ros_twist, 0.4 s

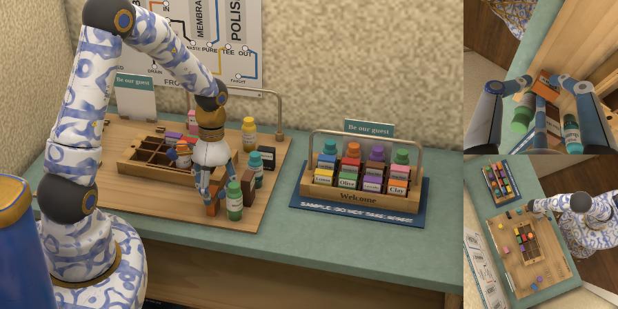R 367 -178 67, -17 0 -99, 99 -1 -17, 33, tips 0 -24 147, 21 12 147, -21 12 147. Base. Camera -830 -599 1091, 78 24 -58, 27 -96 -3

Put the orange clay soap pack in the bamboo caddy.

twist: {linear: {x: 0.000, y: 0.000, z: 0.000}, angular: {x: 0.00, y: 0.00, z: 0.00}}
gripper: {position: 0.009}
thumb: {thumb_x: 0.000, thumb_y: 0.012, thumb_z: 0.000}
index: {index_x: -0.006, index_y: -0.004, index_z: 0.000}
middle: {middle_x: 0.006, middle_y: -0.004, middle_z: 0.000}
cmd_vel: {linear: {x: 0.000, y: 0.000}, angular: {z: 0.000}}
